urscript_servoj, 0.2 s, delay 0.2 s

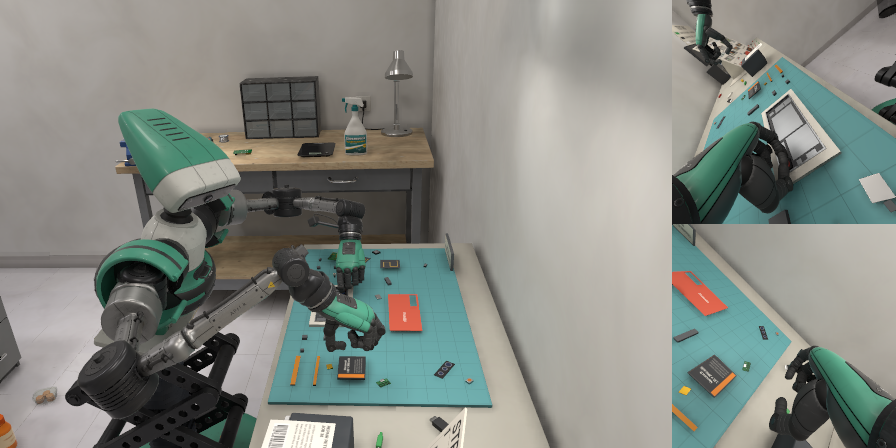R joints 96 80 -54 106 86 -80 16, 540 -359 140, 0 0 -100, 98 18 0, 16, tips 17 25 106, 17 69 107, 6 43 74, -10 40 66, -22 39 60. L joints 88 48 -66 104 105 -71 -39, 497 67 12, 0 -4 -100, 1 100 -4, 0, tips 17 -40 106, 21 -50 107, 7 -45 63, -10 -42 56, -22 -42 51. Torso joints 135. Base. Camera 583 -1165 752, -8 91 -40, 100 6 -4
servoj([1.6673, 1.3895, -0.9383, 1.8586, 1.4988, -1.3949, 0.2730]) # right
rq_move(212) # right
set_thumb([0.017, 0.025, 0.106]) # right
set_index([0.017, 0.069, 0.107]) # right
set_middle([0.006, 0.043, 0.074]) # right
set_ring([-0.010, 0.040, 0.066]) # right
set_little([-0.022, 0.039, 0.060]) # right
servoj([1.5374, 0.8339, -1.1556, 1.8237, 1.8290, -1.2409, -0.6763]) # left
rq_move(255) # left
set_thumb([0.017, -0.040, 0.106]) # left
set_index([0.021, -0.050, 0.107]) # left
set_middle([0.007, -0.045, 0.063]) # left
set_ring([-0.010, -0.042, 0.056]) # left
set_little([-0.022, -0.042, 0.051]) # left
set_torso([0.135])
set_base([0.000, 0.000, 0.0000])

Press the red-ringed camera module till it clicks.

servoj([1.6666, 1.3905, -0.9386, 1.8593, 1.4992, -1.3939, 0.2729]) # right
rq_move(213) # right
set_middle([0.006, 0.044, 0.075]) # right
set_ring([-0.009, 0.040, 0.066]) # right
set_little([-0.021, 0.039, 0.060]) # right
servoj([1.5498, 0.8326, -1.1453, 1.8263, 1.8370, -1.2563, -0.6653]) # left
set_thumb([0.018, -0.045, 0.104]) # left
set_index([0.021, -0.045, 0.104]) # left
set_middle([0.007, -0.044, 0.063]) # left
set_ring([-0.011, -0.043, 0.056]) # left
set_little([-0.021, -0.041, 0.052]) # left
